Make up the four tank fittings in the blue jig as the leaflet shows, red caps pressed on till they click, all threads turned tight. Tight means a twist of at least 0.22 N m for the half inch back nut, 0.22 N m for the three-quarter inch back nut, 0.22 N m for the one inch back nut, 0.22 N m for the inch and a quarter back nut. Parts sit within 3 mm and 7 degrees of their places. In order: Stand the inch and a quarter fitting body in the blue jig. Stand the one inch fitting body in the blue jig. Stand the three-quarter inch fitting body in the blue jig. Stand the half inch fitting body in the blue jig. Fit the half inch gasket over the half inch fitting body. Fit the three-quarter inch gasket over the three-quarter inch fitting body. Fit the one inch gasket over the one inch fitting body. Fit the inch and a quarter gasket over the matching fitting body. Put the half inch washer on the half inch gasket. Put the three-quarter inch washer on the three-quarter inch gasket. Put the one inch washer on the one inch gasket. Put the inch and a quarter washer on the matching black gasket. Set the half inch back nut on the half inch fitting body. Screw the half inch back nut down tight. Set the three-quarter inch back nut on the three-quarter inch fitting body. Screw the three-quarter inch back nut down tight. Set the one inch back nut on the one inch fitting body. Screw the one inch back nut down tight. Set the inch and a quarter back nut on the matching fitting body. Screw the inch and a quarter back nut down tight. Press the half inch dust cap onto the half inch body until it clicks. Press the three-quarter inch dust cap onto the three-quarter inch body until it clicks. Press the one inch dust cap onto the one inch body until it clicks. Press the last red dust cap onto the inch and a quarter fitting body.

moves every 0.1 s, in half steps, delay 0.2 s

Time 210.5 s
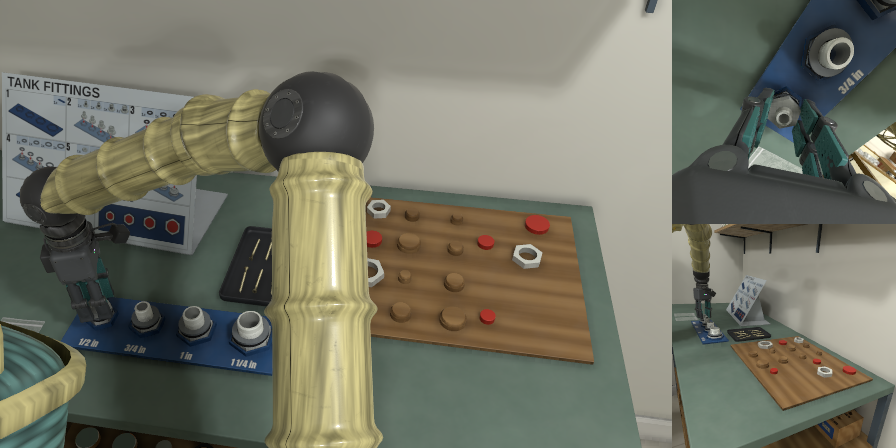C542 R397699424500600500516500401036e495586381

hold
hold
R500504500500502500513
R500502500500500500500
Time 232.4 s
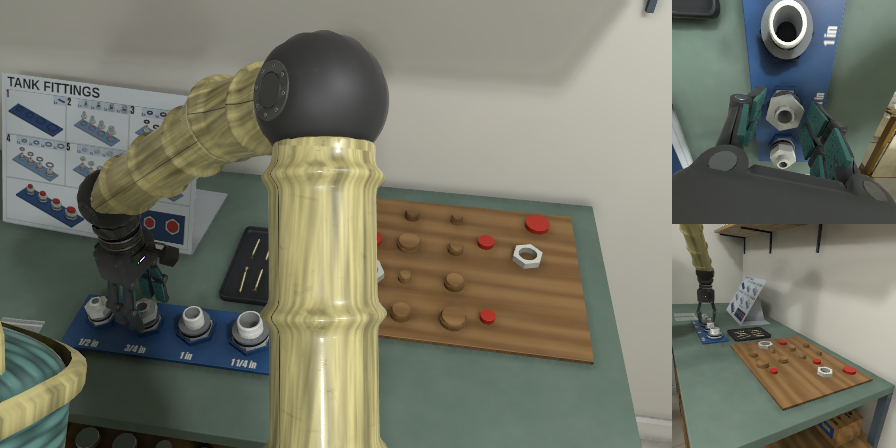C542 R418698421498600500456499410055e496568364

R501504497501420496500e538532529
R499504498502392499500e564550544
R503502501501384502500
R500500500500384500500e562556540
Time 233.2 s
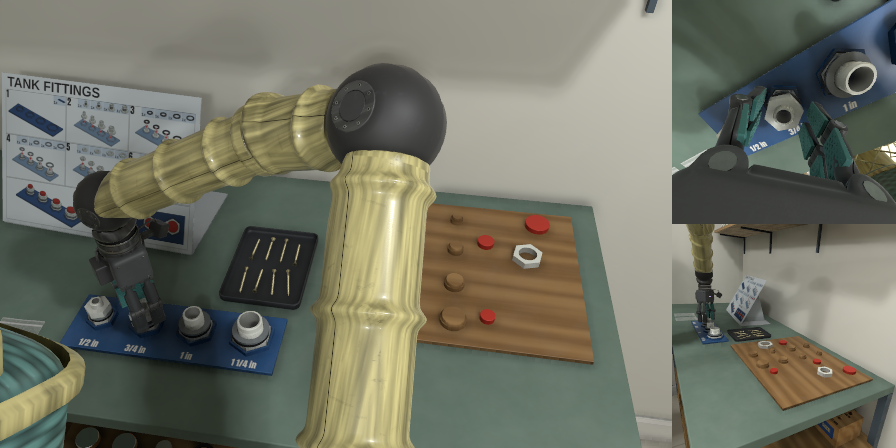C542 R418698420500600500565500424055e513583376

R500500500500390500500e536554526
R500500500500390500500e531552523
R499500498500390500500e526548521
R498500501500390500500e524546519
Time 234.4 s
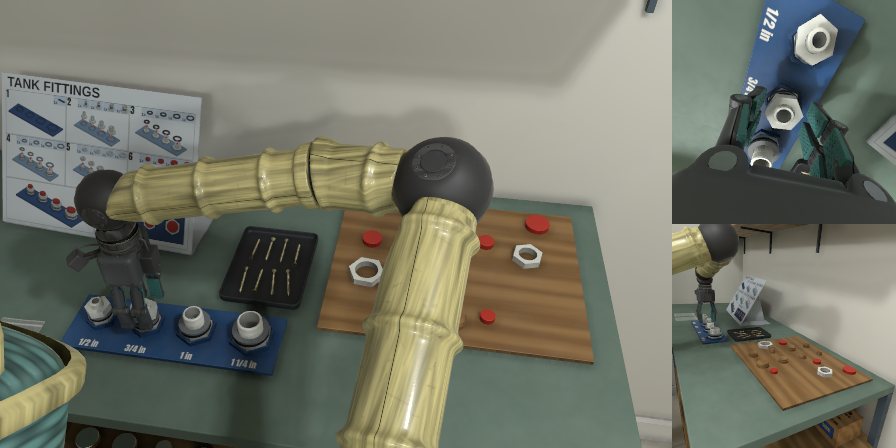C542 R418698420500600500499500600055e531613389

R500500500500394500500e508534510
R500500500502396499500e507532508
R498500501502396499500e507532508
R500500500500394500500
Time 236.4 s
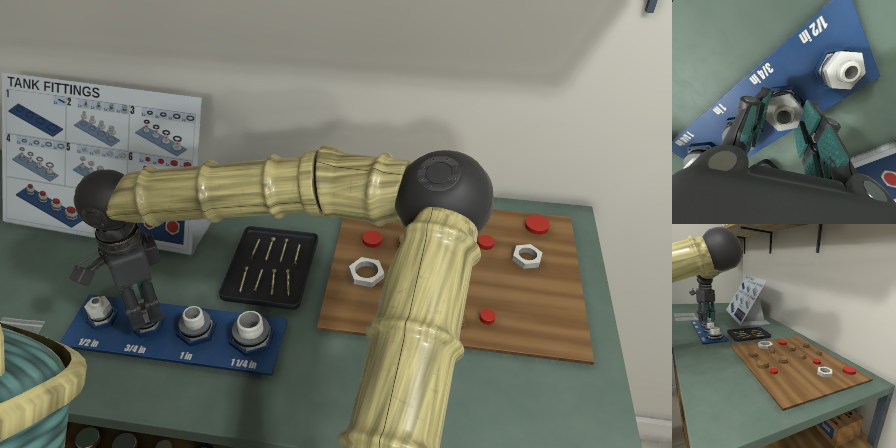C542 R418698420500600500466500594042e532617391

R498500501502606499500
R500500500500606500500e485458486
R500498500500606500500e487460486
R501500502500606500500e481458483
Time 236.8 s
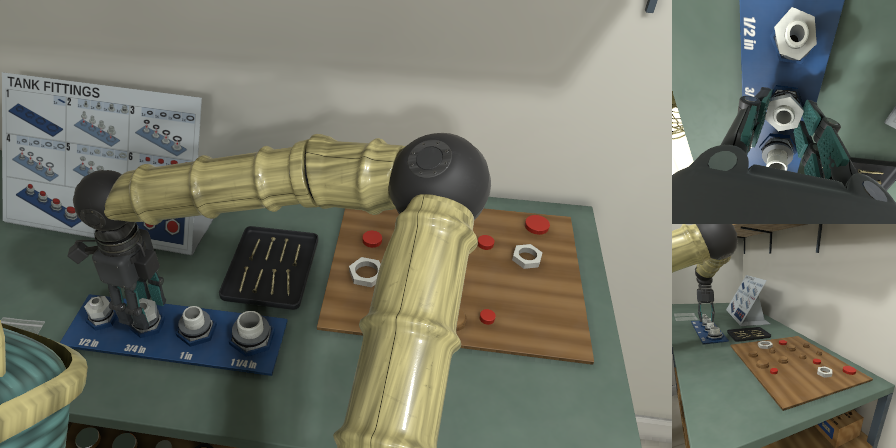C542 R418698420500600500543500590042e529609388

R500500500502608499500e476454481
R500498500502612499500
R500500500500612500500e469446477
R500500500499610498500e467450478
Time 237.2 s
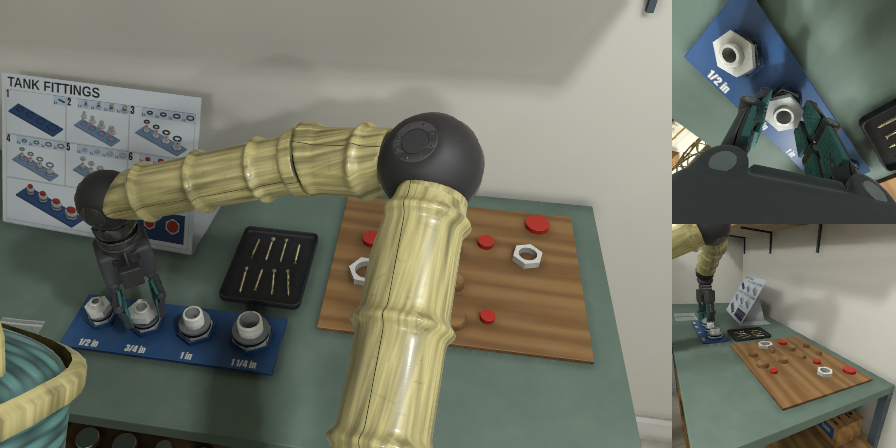C542 R418698420500600500595500532042e525600385

R500500500499610498500e462448475
R500500500499612498500e458446470
R502500499501614497500e453444468
R501500497501616497500
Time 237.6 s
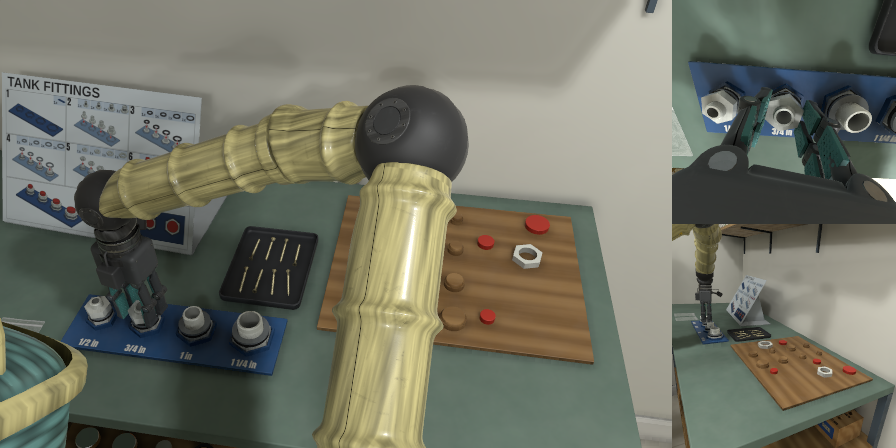C542 R418698421499600500587500451042e518589379

R501502497499616498500e441442463
R501502497499616498500e438448462
R501502497499616498500
R502502499499590498500
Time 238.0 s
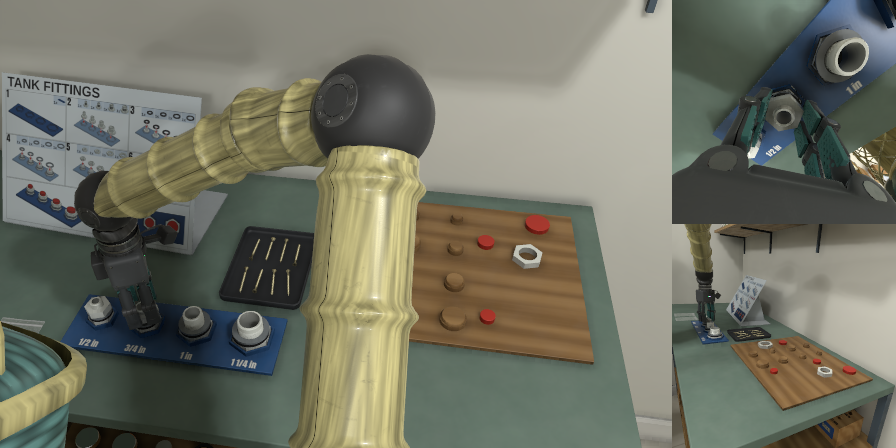C542 R418698421499600500519501402042e507576372

R502502499499544498500
hold
hold
R500500500500500500500
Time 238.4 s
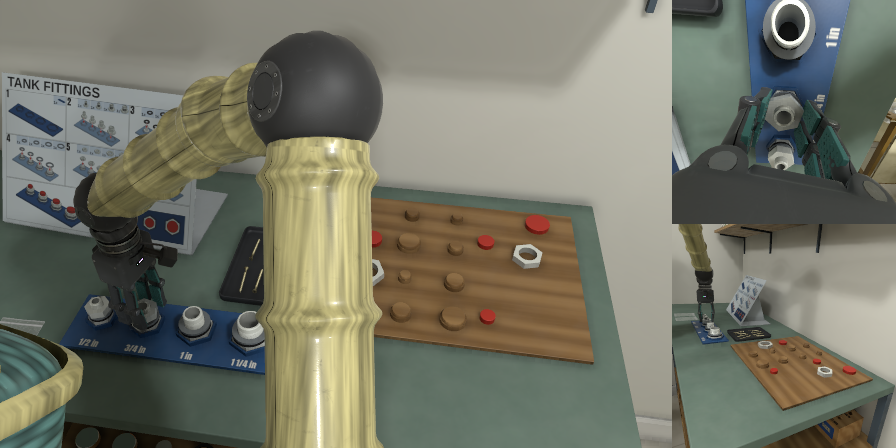C542 R418698421500600501458501409042e495568364

hold
hold
hold
R500500500500500500513
hold
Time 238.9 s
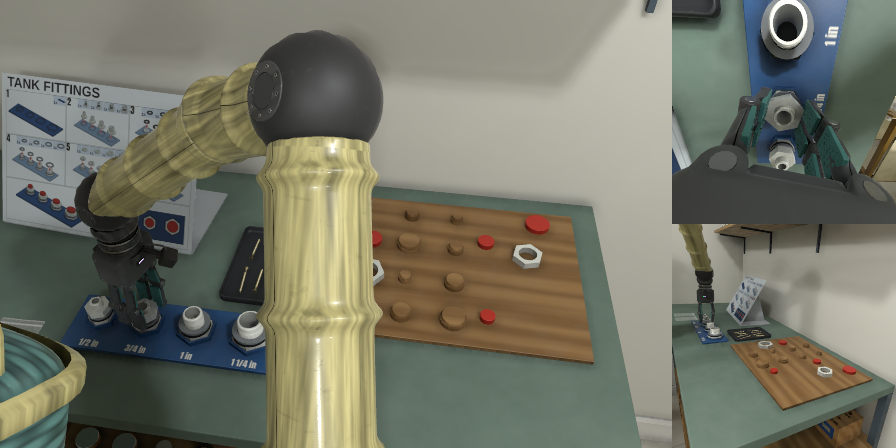C542 R418698421499600500457500410042e495568364

hold
hold
R500500500500496500500
R499500498499460498500
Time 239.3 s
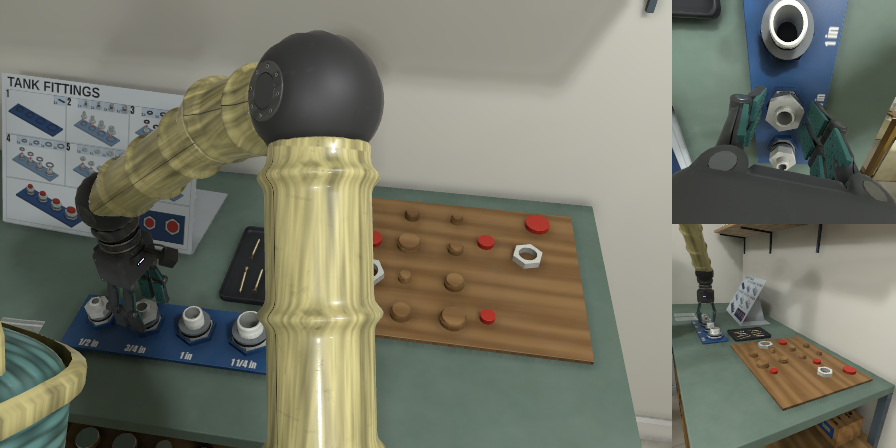C542 R418698421499600500457500410055e495568364

R499500498499414498500e552538533
R500500500500390500500
R503500501500384500500e568556544
R499498498500384500500
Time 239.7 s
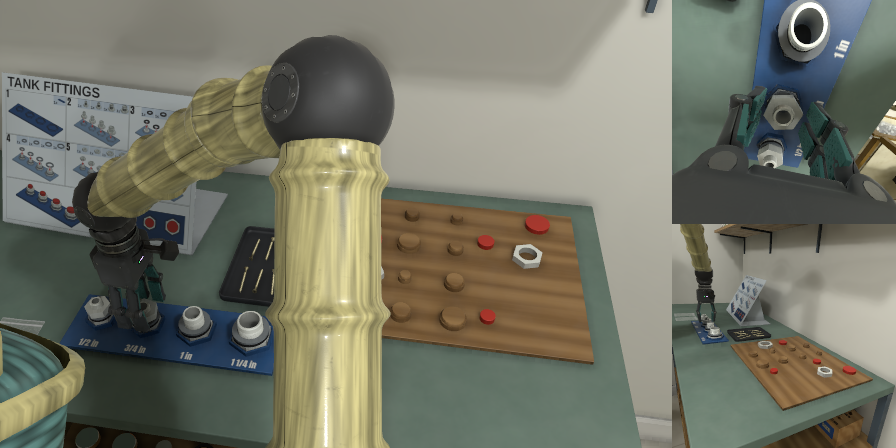C542 R418698420500600500488500401055e500571368

R497500499500384500500e555560538
R500502500500386500500
R501500502500388500500e545558531
R500498500500390500500e540556531
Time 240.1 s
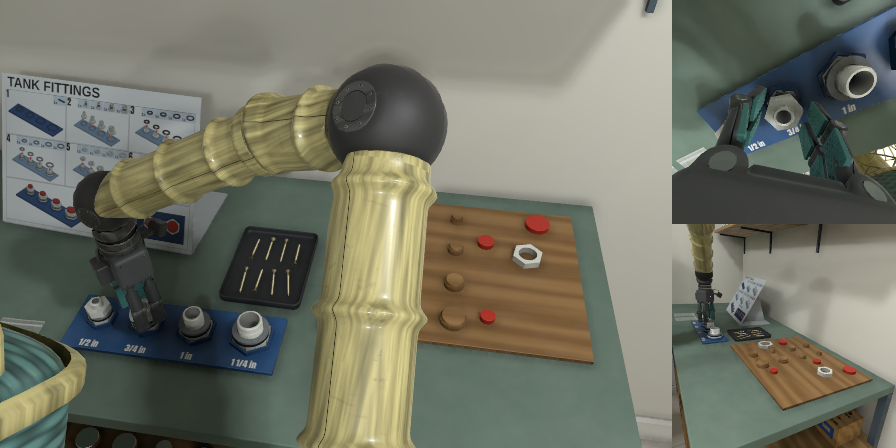C542 R418698420500600500568500427055e514583376

R499500498500390500500e535554528
R500500500500390500500e529552524
R498500501500390500500e524550521
R498500501500392500500e522548520
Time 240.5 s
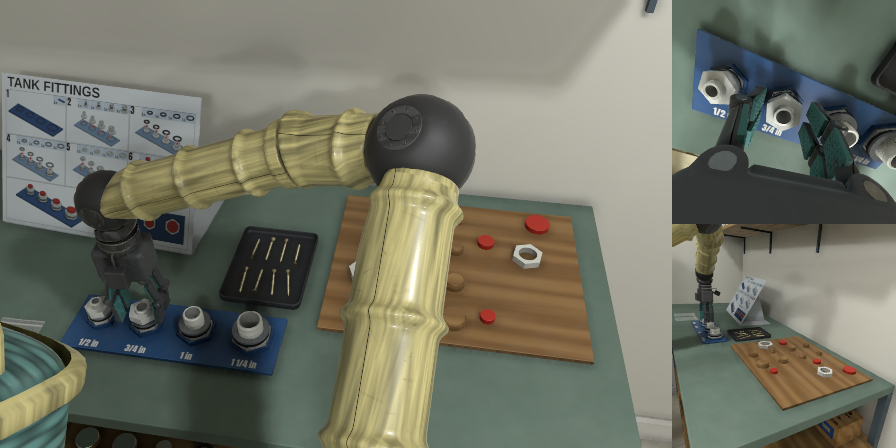C542 R418698421500600500600500501055e523595383

R500500500500392500500e519546519
R500500500499394498500e516542516
R499500498500396500500e515542514
R500500500500396500500e515542514
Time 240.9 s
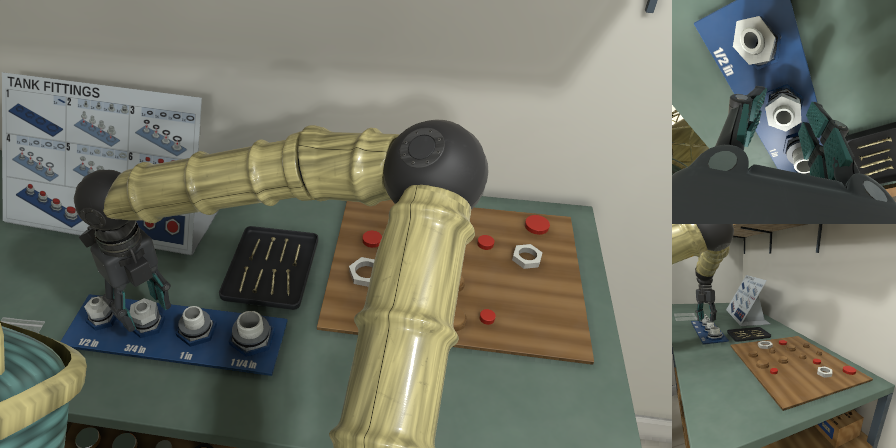C542 R418698421500600500567500574055e528606387

R500500500502394499500
R498500501502394499500e510536511
R497500499500394500500
R500500500500394500500e510538511
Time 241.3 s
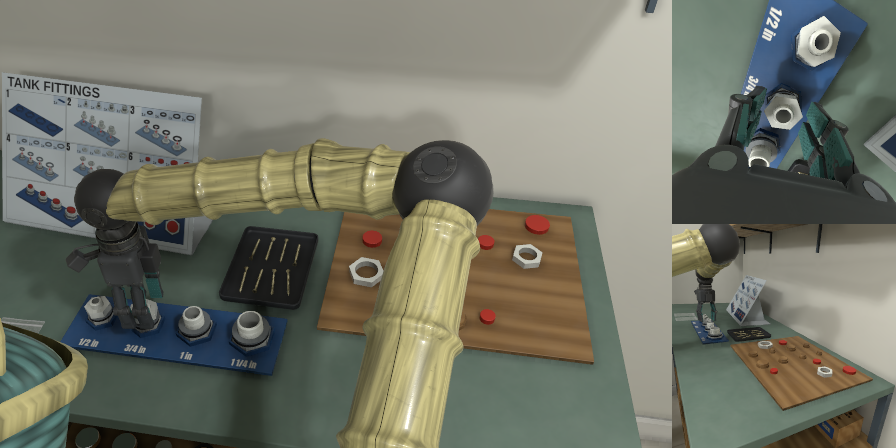C542 R418698421500600500495500600055e531614390

R500500500500396500500e510534509
R500500500500396500500e507532508
R500500500500394500500e507532508
R502500499502394499500e509534507
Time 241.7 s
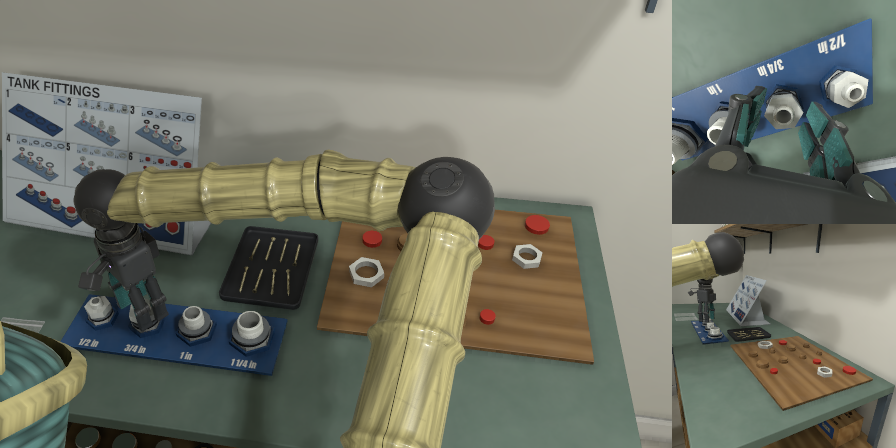C542 R418699421500600500425500566055e533622392

R500500500502412499482
R499500498500452500500
hold
hold
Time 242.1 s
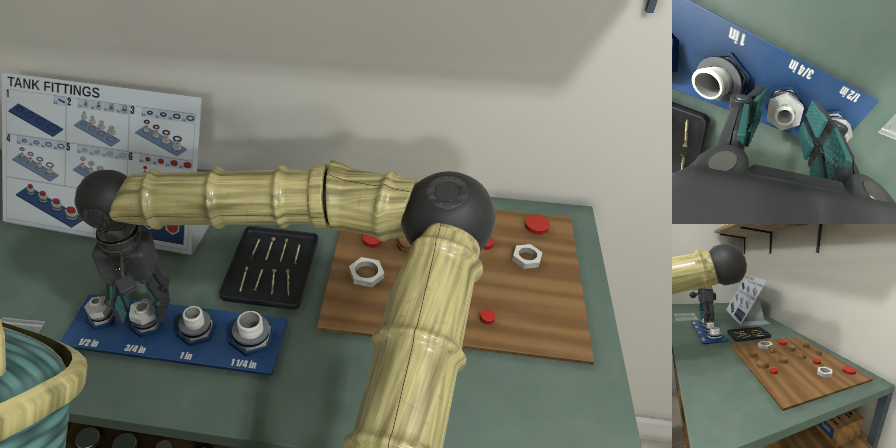C542 R418699421500600500400500498049e534628393

R500500500500500500500
hold
hold
R498500501500544500500e496492499
R497500499500588500500e492480496
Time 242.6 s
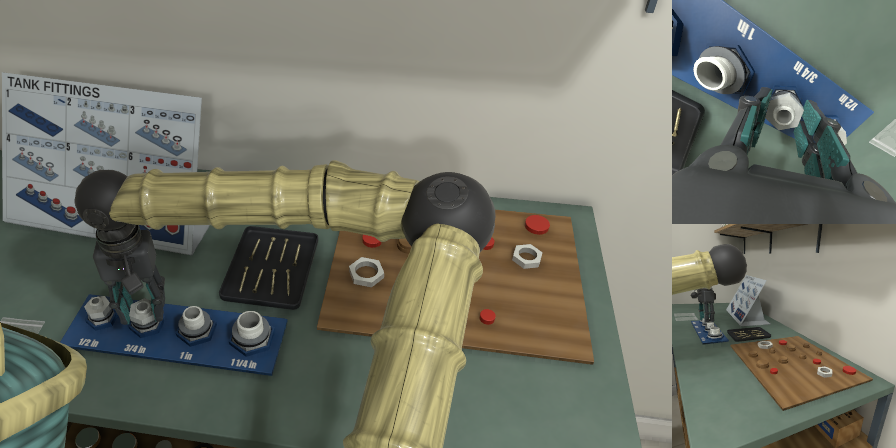C542 R418699421500600500400500491042e534628393

R497500499500604500500e494472494
R497500499500606500500e491468493
R498500501501606502500e495470491
R498500501501606502500
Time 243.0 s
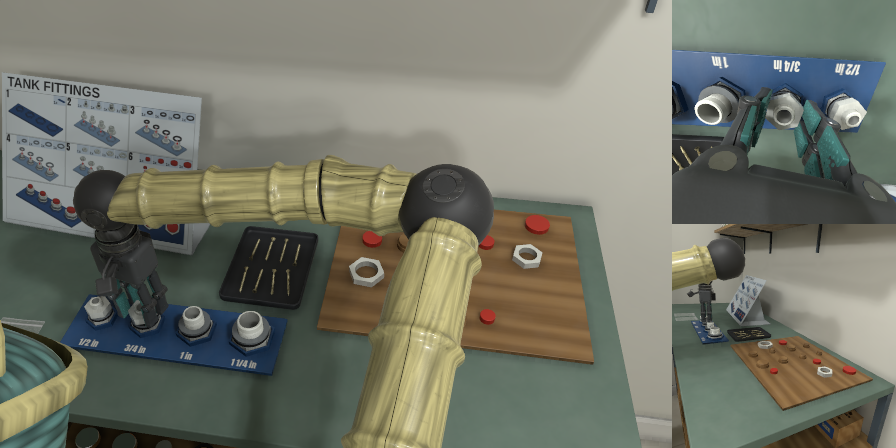C542 R418699420501600500413501550042e533624393

R498500501501606502500e492466490
R498500501500606500500e493470492
R498500501500606500500
R498500501501606502500e489462487
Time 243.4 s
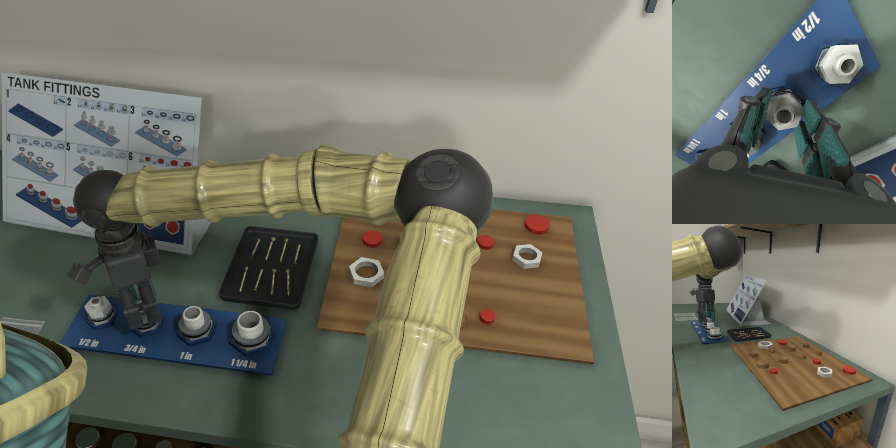C542 R418699420500600500475500597042e531617391

R498500501503606501500e489464487
R500500500502606499500
R500502500500608500500e482456485
R498502501500608500500e482460485
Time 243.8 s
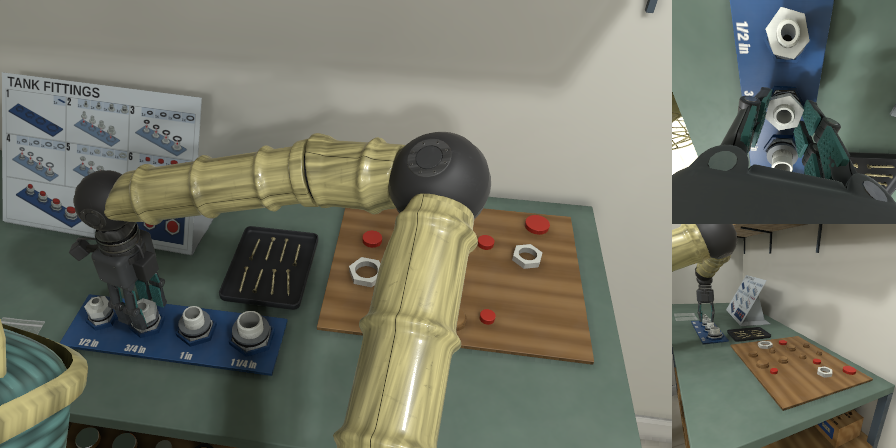C542 R418699420500600500551500586042e529610388

R501502502500610500500e477456483
R500502500500610500500e474450479
R500502500501610497500e469448479
R500502500499610498500
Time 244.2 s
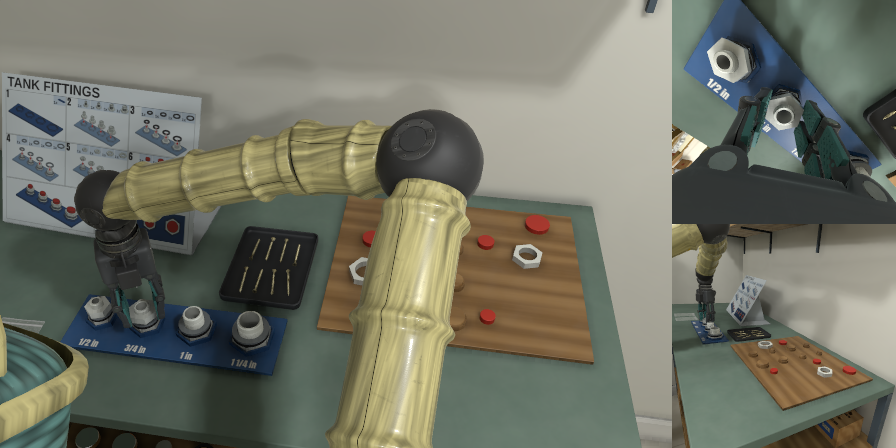C542 R418699420500600500598500521042e525600385

R500502500500612500500e464448474
R500502500499612498500
R500502500499614498500e452446470
R502502499499616498500e448446467
